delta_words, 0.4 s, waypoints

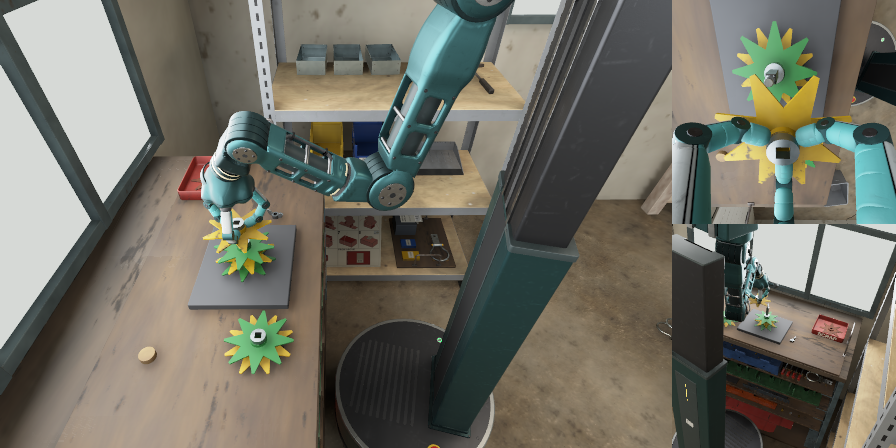R -199 534 566, 0 100 -1, 88 0 -48, 28, tips 0 -24 135, 19 11 136, -19 11 136. Base. Camera 1518, 0 67 74, 100 0 0

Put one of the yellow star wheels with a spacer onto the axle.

R left 16 away 55 tipaway 0 close 15t500513492i481489486m519489486 B500500500
